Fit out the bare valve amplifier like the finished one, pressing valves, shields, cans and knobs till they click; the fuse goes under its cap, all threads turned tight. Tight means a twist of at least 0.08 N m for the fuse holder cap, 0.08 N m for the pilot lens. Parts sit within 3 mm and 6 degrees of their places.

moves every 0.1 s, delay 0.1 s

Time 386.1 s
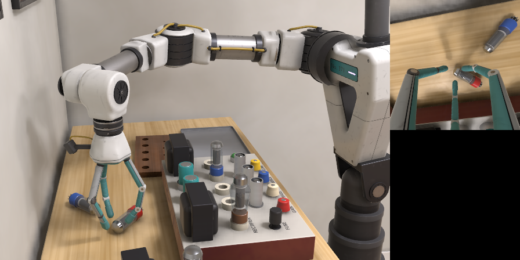C520 R457632478499600500549500587042t500472700i523514700m476514700e488551561

R502510499
R501505499
hold
hold
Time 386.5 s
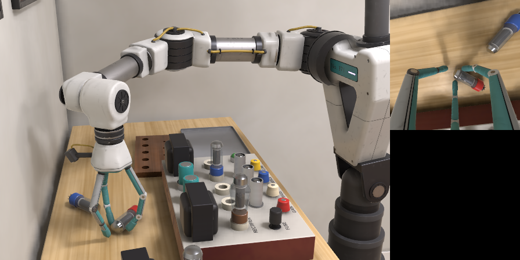C520 R457637477500600500549500587042t500472700i523514700m476514700e488553561

hold
Ri498499501m502499501
hold
hold
Ri498499501m502499501
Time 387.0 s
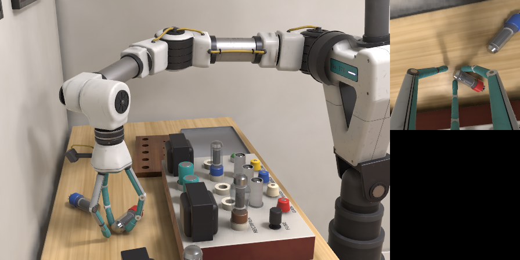C520 R457637477499600500549500587040t500472700i522513701m478513700e488554561

hold
Ri498499501m502499501
Ri497498500m502498500
Rm503498500
Ri496498499
Ri496498499m504499500
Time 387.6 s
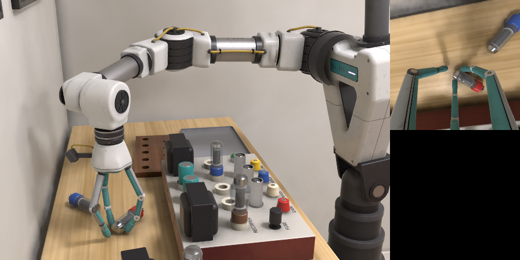C520 R457637477500600500549500587037t500472700i520511702m479511702e488554561

hold
hold
R501493500
R502485501i496499499
